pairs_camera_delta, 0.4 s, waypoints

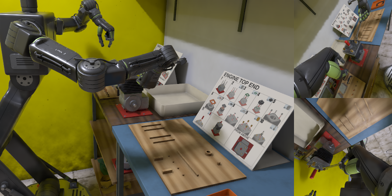R -22 -93 1123, -54 -20 82, -7 98 19, 0, tips 15 41 123, 17 50 125, 6 45 63, -10 43 56, -22 42 51. L -221 -287 1359, -5 94 35, -96 -14 26, 11, tips 15 -28 124, 15 -66 125, 6 -43 74, -10 -40 66, -21 -39 59. Base. Camera 559, 4 -94 -35

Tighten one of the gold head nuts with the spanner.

R: position x=-2 y=+2 z=+7 rotation rx=+0.8 ry=-0.9 rz=+0.9 grip=+1 thumb thumb_x=+7 thumb_y=+31 thumb_z=-15 index index_x=+6 index_y=-28 index_z=-15 middle middle_x=+0 middle_y=+0 middle_z=+0 ring ring_x=+0 ring_y=+0 ring_z=-1 little little_x=+1 little_y=-1 little_z=+1 | L: position x=-1 y=+1 z=+0 grip=-1 thumb thumb_x=+0 thumb_y=+0 thumb_z=+0 index index_x=+0 index_y=-1 index_z=+0 middle middle_x=+0 middle_y=+0 middle_z=+0 ring ring_x=+0 ring_y=+0 ring_z=+0 little little_x=+0 little_y=+0 little_z=+0 | base forward=+0 left=+0 turn_left=+0.0
